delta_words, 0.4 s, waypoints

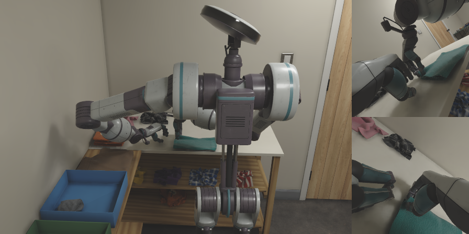R 10 985 1913, 0 100 -10, 5 10 99, 11, tips 22 42 152, 30 73 154, 6 73 154. L -84 973 1872, 44 77 46, -52 64 -57, 26, tips 21 -35 153, 30 -81 154, 6 -81 155. Base. Camera 1815, 0 41 91, 100 0 0

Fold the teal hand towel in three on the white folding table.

R up 11 near 2 tipnear 6 close 11t503529489i499480492m501489496 L open 1t500500500i500500500m500501499 B500500500
